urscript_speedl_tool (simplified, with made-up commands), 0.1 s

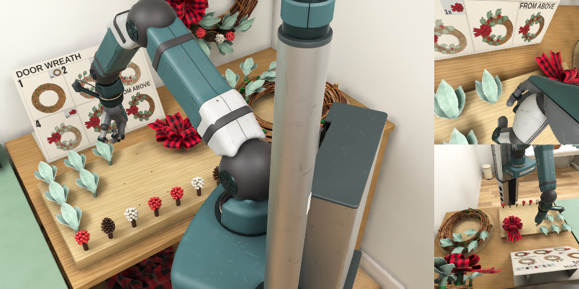R -338 856 1040, -26 80 -54, 36 61 71, 13, tips 17 27 106, 17 67 108, 6 44 74. Base. Camera 940, -2 64 77, 100 3 0

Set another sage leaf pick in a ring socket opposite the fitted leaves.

speedl(in_tool([0.001, 0.006, 0.018, 0.00, 0.00, 0.00]), a=5)
rq_move(219)
set_thumb([0.000, 0.000, 0.000])
set_index([0.000, 0.000, 0.000])
set_middle([0.000, 0.000, 0.000])
set_base([0.000, 0.000, 0.00])
